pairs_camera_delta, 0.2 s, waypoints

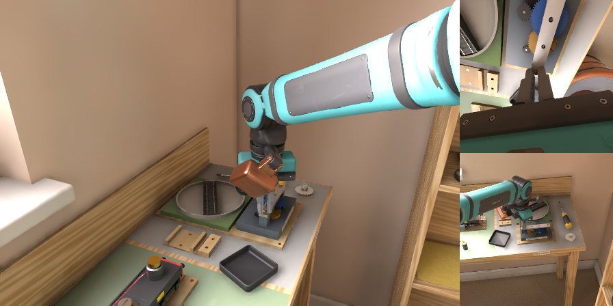R 75 115 755, 1 91 42, 100 -3 5, 8. Camera 494, -1 -91 -42

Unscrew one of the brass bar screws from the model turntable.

position x=+0 y=+1 z=+0 rotation rx=+0.1 ry=+18.0 rz=+8.3 grip=+7
